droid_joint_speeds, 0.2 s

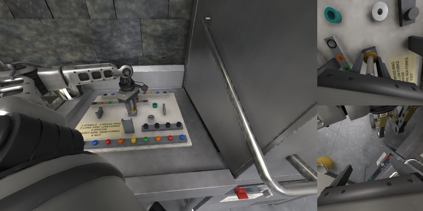R joints 155 76 -101 131 -41 116 -114, 210 -280 297, 0 0 -100, 0 100 0, 110. L joints 118 90 -122 109 -91 86 -57, 349 447 55, 0 0 -100, -97 -25 0, 36. Torso joints 303. Base. Head 40 38. Camera 106 55 417, 60 51 -62, 64 -77 0

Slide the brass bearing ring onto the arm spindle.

[0.00, 0.00, 0.00, 0.00, 0.00, 0.00, 0.00, 0.00, 0.00, 0.00, 0.00, 0.00, 0.00, 0.00, 0.00, 0.52, 0.000, 0.000, 0.000, 0.00, 0.00, 0.00]
